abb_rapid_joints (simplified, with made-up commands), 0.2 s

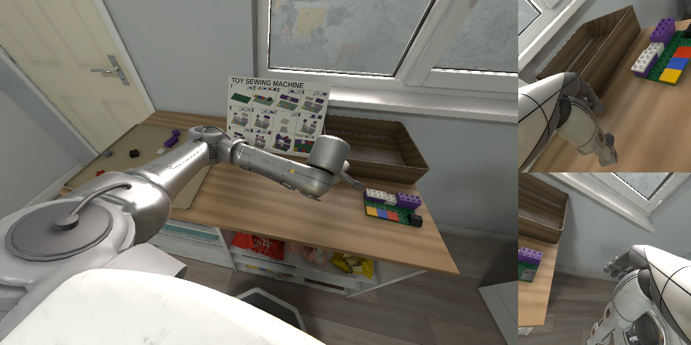R joints 36 125 -37 118 -84 47 -140, 464 -471 248, 0 0 -100, 97 -26 0, 104, tips 9 -10 133, 25 112 135, 7 113 135, -11 113 131. L joints 63 31 -71 123 33 -90 79, 553 -45 66, 1 0 -100, -94 34 -1, 23, tips 15 -23 122, 17 -78 124, 7 -47 80, -11 -43 71. Torso joints 638. Base. Head 24 48. Camera 126 30 535, 61 27 -74, 41 -91 0
T_ROB_R: MoveAbsJ [35.9,124.7,-37.5,117.8,-84.1,47.5,-140.2], v10, fine, tool0;
T_ROB_R: g_MoveTo 103.7;
T_ROB_R: Set_thumb [8.8,-10.0,133.1];
T_ROB_R: Set_index [24.9,112.3,134.9];
T_ROB_R: Set_middle [6.5,112.7,135.3];
T_ROB_R: Set_ring [-11.4,113.1,131.3];
T_ROB_L: MoveAbsJ [63.5,30.9,-70.7,123.5,33.3,-90.3,78.8], v10, fine, tool0;
T_ROB_L: g_MoveTo 23.3;
T_ROB_L: Set_thumb [15.1,-22.9,122.2];
T_ROB_L: Set_index [17.1,-77.8,123.6];
T_ROB_L: Set_middle [6.5,-47.1,80.0];
T_ROB_L: Set_ring [-10.6,-43.1,71.2];
Set_torso [637.8];
Set_base [0.0,0.0,0.0];
Set_head [23.9,48.0];

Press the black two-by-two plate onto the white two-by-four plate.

T_ROB_R: MoveAbsJ [35.9,124.7,-37.5,117.8,-84.2,47.5,-140.2], v10, fine, tool0;
T_ROB_L: MoveAbsJ [60.5,41.1,-69.7,131.0,35.8,-82.0,69.4], v300, fine, tool0;
T_ROB_L: g_MoveTo 22.9;
T_ROB_L: Set_thumb [14.9,-22.9,122.2];
T_ROB_L: Set_middle [6.5,-47.1,80.1];
T_ROB_L: Set_ring [-10.6,-43.1,71.3];
Set_base [0.0,-0.1,0.0];
